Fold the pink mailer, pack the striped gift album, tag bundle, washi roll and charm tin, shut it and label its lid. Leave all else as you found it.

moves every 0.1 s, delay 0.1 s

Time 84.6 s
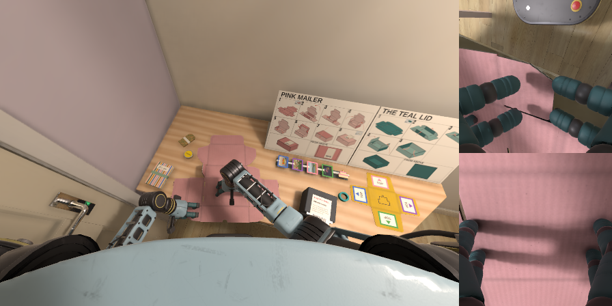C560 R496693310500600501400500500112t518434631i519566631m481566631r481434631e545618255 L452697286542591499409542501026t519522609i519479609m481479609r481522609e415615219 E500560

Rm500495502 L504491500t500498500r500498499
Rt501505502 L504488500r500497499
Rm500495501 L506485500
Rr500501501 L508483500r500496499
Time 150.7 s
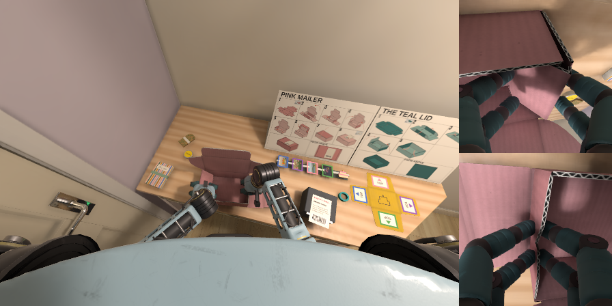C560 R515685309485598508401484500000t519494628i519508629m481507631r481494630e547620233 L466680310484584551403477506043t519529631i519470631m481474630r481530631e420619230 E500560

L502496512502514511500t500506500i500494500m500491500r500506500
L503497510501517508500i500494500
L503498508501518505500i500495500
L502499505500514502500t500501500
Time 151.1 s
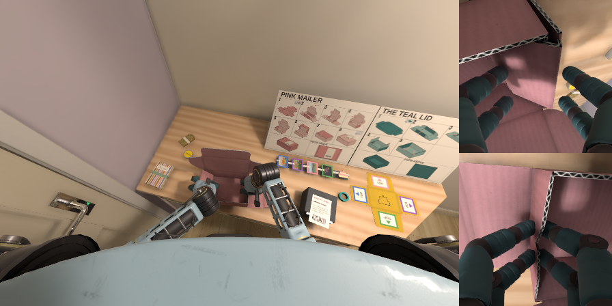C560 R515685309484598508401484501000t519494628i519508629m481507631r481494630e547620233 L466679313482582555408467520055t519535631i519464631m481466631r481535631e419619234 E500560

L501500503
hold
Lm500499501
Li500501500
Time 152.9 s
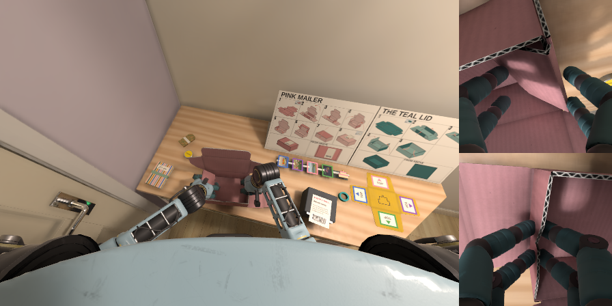C560 R515685309485599508401485501000t519494628i519508629m481507631r481494630e547620233 L469681314508585552410484541055t519536631i519465631m481464631r481544630e409616236 E500560

L503507500r500487501
Lr500485501
Li500498500r500483501
Lr500482501
L502506500498499500500r500480501
L501503503498489501500i500497500r500479500
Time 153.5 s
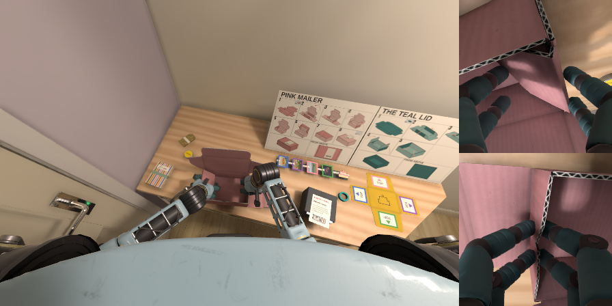C560 R515685309485599508401485501000t519494628i519508629m481507631r481494630e547620234 L470681314508585553410483541055t519536631i519465631m481464631r481544630e410616236 E500560

L499500505499478503500r500477500
L500499506500471506500r500478499
L500498504500470509500r500480499
L501497502501476512500
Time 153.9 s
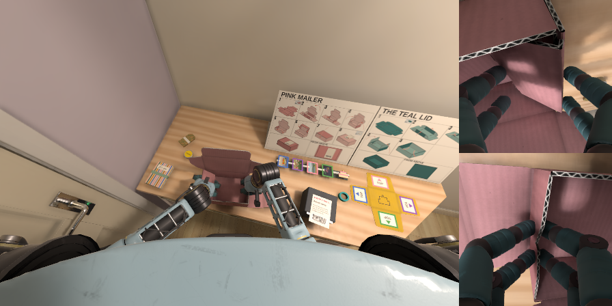C560 R515685309485599508401485501000t519494628i519508629m481507631r481494630e547620233 L469681315497584553405480525058t519536631i519462631m481464631r481536631e416618235 E500560

L502495500501484513500i500501500
L503493498501496513500r500489499
L503492497501505510500i500502500r500492499
L503495497501510507500r500495499
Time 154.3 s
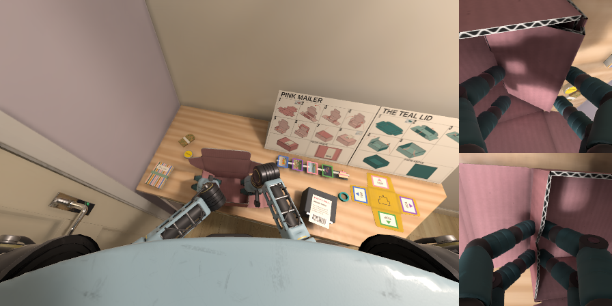C560 R515685309485599508401484501000t519494628i519508629m481507631r481494630e547620233 L468680315475582551405468506058t519536631i519462631m481464631r481528632e426620236 E500560

L503498497501510503500i500503499r500496498
L503501498500507501500i500504499r500497498
L503503498500504499500i500504499r500497498
Li500504500r500497499
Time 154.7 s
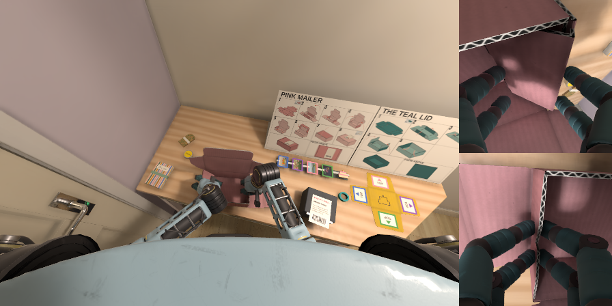C560 R515685309484598508401484501000t519494628i519508629m481507630r481494630e547620233 L468679315476580555408463514058t519536631i519462631m481464631r481531632e424620236 E500560

Lr500497499
Li500503500r500497499
Lr500497499
Lr500497499
Lr500497499
L500500500500499500500
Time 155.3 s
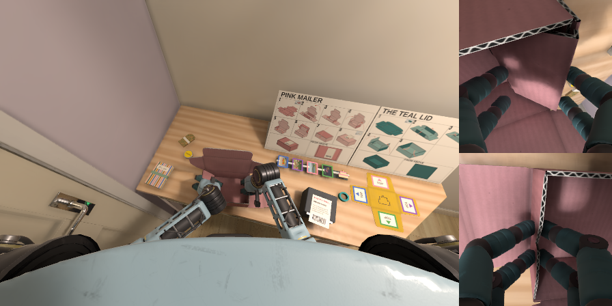C560 R515685309484598508401484501000t519494628i519508629m481507630r481494630e547620233 L469679314478581555408464515055t519536631i519465631m481464631r481535631e424620236 E500560

L500500501501493500500i500501500
L499500502502487500500r500497500
L500500502508486500500r500498500
L500499501513490500500r500499500
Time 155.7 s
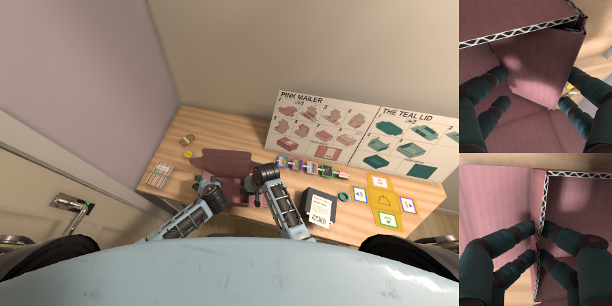C560 R515685309484598508401484501000t519494628i519508629m481507631r481494630e547620233 L469679315474580554407464508055t519536631i519465631m481464631r481533630e426620236 E500560

L500499498517500499500r500502501
L500499496518510499500i500499501r500503501
L500500496514511499500
L501500497508508500500r500502500
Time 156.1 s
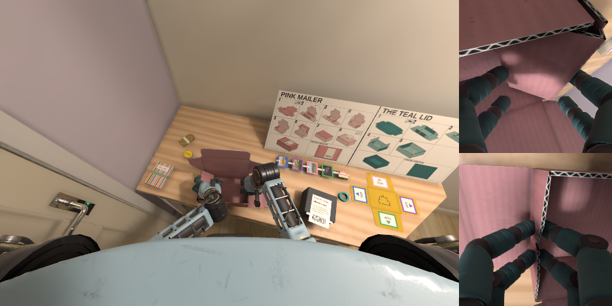C560 R515685309484598508401484500000t519494628i519508629m481507631r481494630e546620233 L468679315474570566407464502055t519536631i519465631m481464631r481535631e425620234 E500560

Li500499500
hold
hold
hold
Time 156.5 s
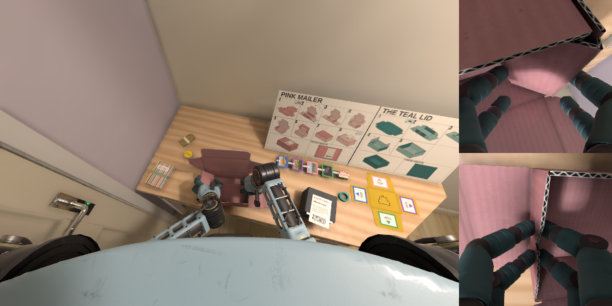C560 R515685309485599508401484501000t519494628i519508629m481507631r481494630e547620233 L469679314478567571407464504056t519536631i519465631m481464631r481536631e422619233 E500560

L500501501491503500500i500498500
L500501502482505500500
L500500501477506499500
L501500499477506498500
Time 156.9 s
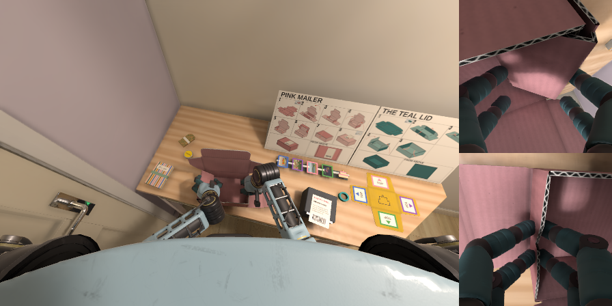C560 R515685309485599508401484501000t519494628i519508629m481507631r481494630e547620233 L469679315479574564407465510056t519536631i519464631m481464631r481536631e422619234 E500560

L501499497481508497500
L501500496484511497500
L500501496487514497500
L500502496489515497500
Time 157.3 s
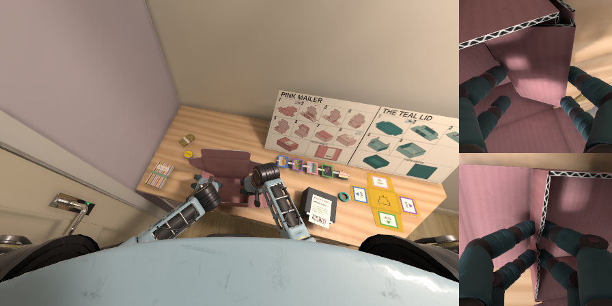C560 R515685309485599508401484501000t519494628i519508629m481507631r481494630e547620233 L469680314486586549408471526058t519537631i519463631m481464631r481537631e420619237 E500560

L499505496492515497500i500500499
L499508496495513497500r500497500
L499508497497509497500r500495501
Lt500497500i500504500m500504500r500494501
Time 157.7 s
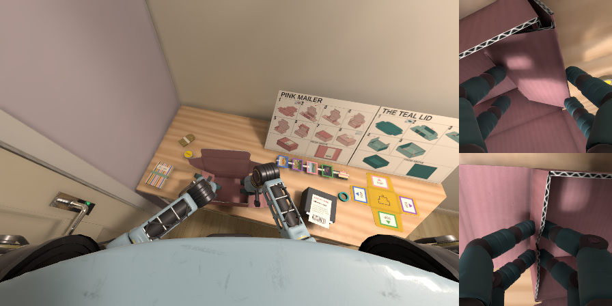C560 R515685309485598508401484501000t519494628i519508629m481507631r481494630e547620233 L469680313496590544412475541059t519537631i519463631m481464631r481542630e416618239 E500560

Lt500493499i500510499m500510498r500487500
Lt500489498i500516498m500515497r500481499
Li500516498r500480499
Lt500492499i500513499m500505499r500484500
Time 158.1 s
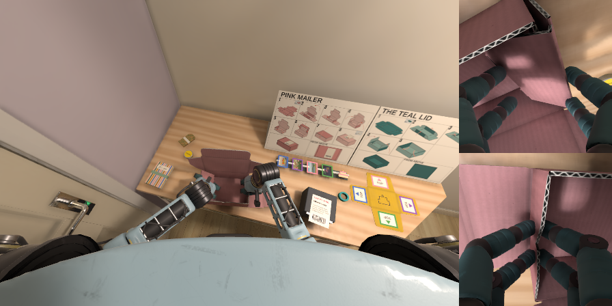C560 R515685309485598508401484501000t519494628i519508629m481507631r481494630e547620233 L469680313497589545413476543057t519535631i519462631m481474630r481542630e414618239 E500560

Lt500496500i500510499m500497501r500488501
Lt500498500i500508499m500493501r500491501
Lt500498500i500506499m500492501r500492501
Lt500498500i500505500m500494501r500493501
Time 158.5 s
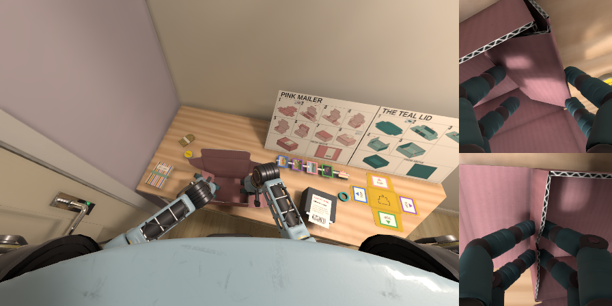C560 R515685309485598508401484501000t519494628i519508629m481507631r481494630e547620233 L469680313497589545413476543057t519536631i519462631m481473630r481542630e414618239 E500560

L502506499496501497500t500500501i500503500m500494501r500494501
L504506498495503496500t500503500i500498500m500491501r500497501
L506505498495504494500t500505500i500495500m500489500r500499501
L506505498495505493500t500504500i500494500m500491500
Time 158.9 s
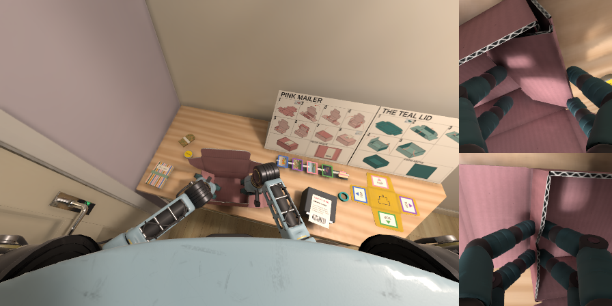C560 R515685309485598508401484501000t519494628i519508629m481507631r481494630e547620233 L470680312499590544413478545060t519539631i519463631m481465631r481545630e414618239 E500560

L504506499495506494500t500503500r500496502
L502506499495506495500i500498500r500494502
L501507500496505496500i500499500r500492503
Lr500490503
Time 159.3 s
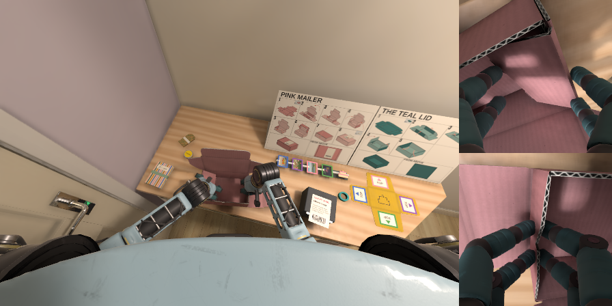C560 R515685310485598508401484501000t519494628i519508629m481507631r481494630e547620234 L471679311506591541415483550068t519543631i519459631m481458631r481548630e412617239 E500560

Lr500489503
Lr500487503
Lr500486502
Lt500499500r500485502
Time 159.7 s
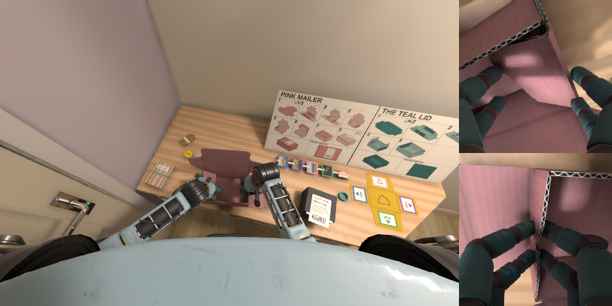C560 R515685310485598508401484501000t519494628i519508629m481507631r481494630e547620234 L471679311507591542416483551069t519543631i519458631m481458631r481548630e411617239 E500560

Lr500483502
L499505502r500482502
L498499502r500482502
L496492503492498496500r500481501
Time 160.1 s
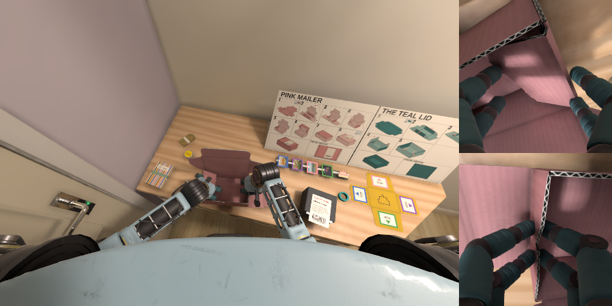C560 R515685310485598508401484501000t519494628i519508629m481507631r481494630e547620234 L471679311507591542416483551069t519542631i519458631m481458631r481547631e411617239 E500560

L496485504486493491500r500482501
L496476504479486488500r500483500
L496465503474478489500
L491458503470472491500i500503500r500494499e520505520
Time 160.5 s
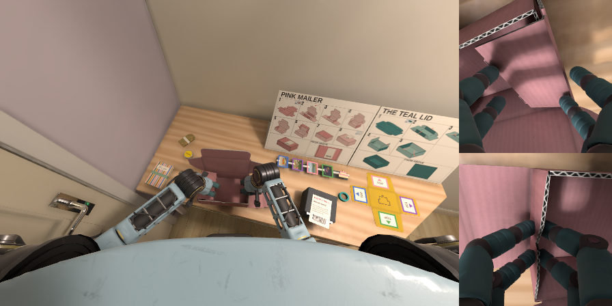C560 R515685309485599508401485501000t519494628i519508629m481507631r481494630e547620233 L469674312511595529411497545070t519542631i519456631m481458631r481532632e410616240 E500560

L482453504468469491500r500508499
L479460503472473492500r500513499
L484473502
L491486500490491498500
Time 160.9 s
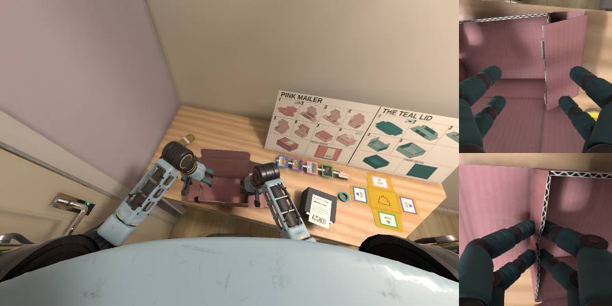C560 R515685309485599508401484501000t519494628i519508629m481507631r481494630e547620233 L464661312516599503402516514068t519542631i519458631m481458631r481537631e414617246 E500560

L497495500
Lr500502500
hold
hold
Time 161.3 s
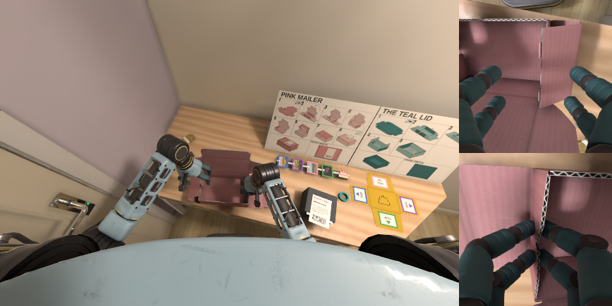C560 R515685309485599508401484501000t519494628i519508629m481507631r481494630e547620233 L463659312517598498402517509068t519542631i519458631m481458631r481541631e416617248 E500560

L488505499500499493500t500488500i500512500m500512500r500488500
L475509499499499486500
L461515500498499481500t500488500i500512500m500512500r500488500
L455518502498499478500t500496499i500506499r500494499
